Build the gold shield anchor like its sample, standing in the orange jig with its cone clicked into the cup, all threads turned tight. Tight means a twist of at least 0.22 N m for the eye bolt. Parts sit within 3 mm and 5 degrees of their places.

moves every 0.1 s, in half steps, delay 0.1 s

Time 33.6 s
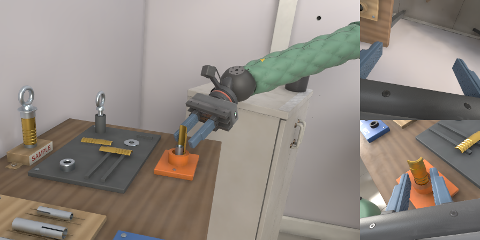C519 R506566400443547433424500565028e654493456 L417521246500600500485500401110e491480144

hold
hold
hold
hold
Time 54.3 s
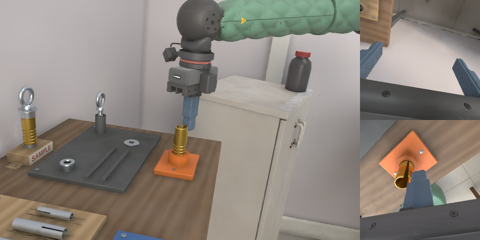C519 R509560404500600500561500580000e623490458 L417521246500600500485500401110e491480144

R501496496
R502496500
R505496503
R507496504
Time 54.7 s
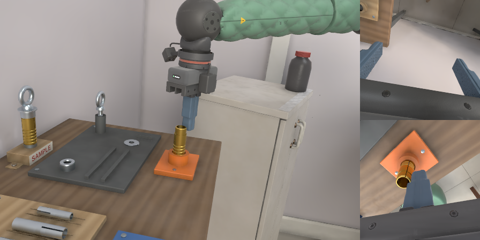C519 R508560403500600500561500580000e622490458 L417521246500600500485500401110e491480144

hold
hold
hold
R502490498
R498482498500498500500
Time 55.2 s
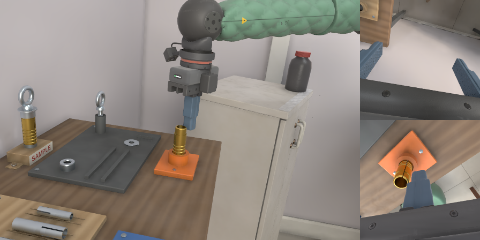C519 R509560404500600500561500580000e623490458 L417521246500600500485500401110e491480144

R482468490500492500500
R457460481500482500540
R419478469500468500540e395474486
R390504458502456500540e364474477
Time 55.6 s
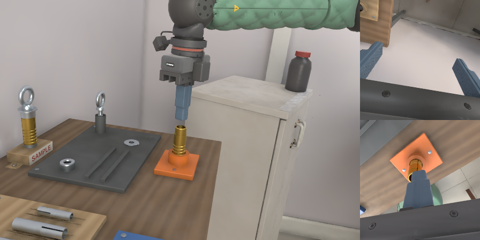C519 R504554402500600500555500584000e618489457 L418521246500600500485500401110e491480144

R381518454502452500527
R385528455500452500500
R384534457500452502500
R385536455500452502500
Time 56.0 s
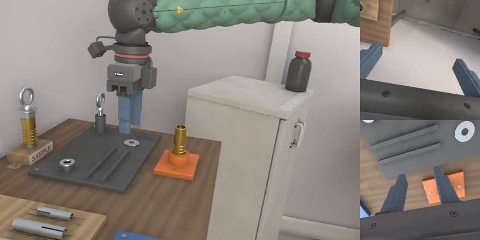C519 R476559392501600500518500598042e591485452 L417521247500600500485500401110e491480144

R398536460502458502500e382510448
R411536465502462502500e398508450
R438528475500474502500
R466518487500486500500
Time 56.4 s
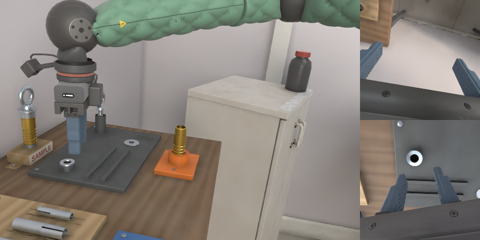C519 R456567385500600500490500600042e567486442 L417521247500600500485500401110e491480144

R487506495500494502500
hold
hold
hold
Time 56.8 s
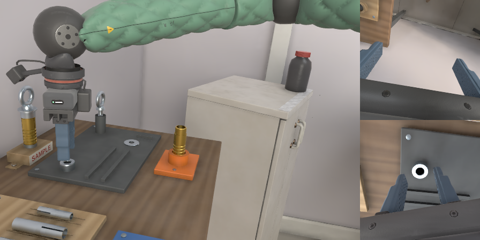C519 R451570383500600500484500599042e563487439 L418521247500600500485500401110e491480144

R502512498
R502524498
R502524498502500498500
R502518498
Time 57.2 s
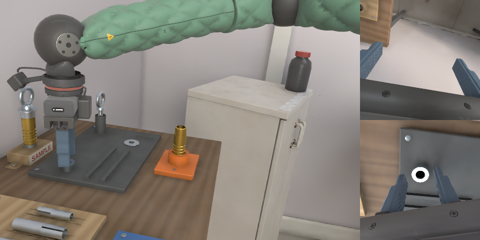C519 R451573383500600500484500599042e562488439 L417521246500600500485500401110e491480144

R502512498
R502506498
R502502498
hold
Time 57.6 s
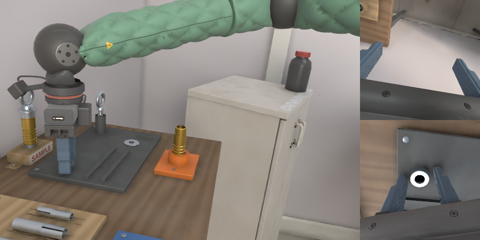C519 R451577383500600501484499599042e561490439 L417521246500600500485500401110e491480144

R502496498500500500479
hold
hold
hold
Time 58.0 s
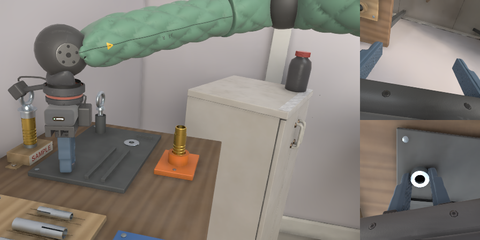C519 R451577384500600501484500599027e562490439 L417521246500600500485500401110e491480144

hold
R500496498500500502492
hold
R502496498500500500500
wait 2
R500492498
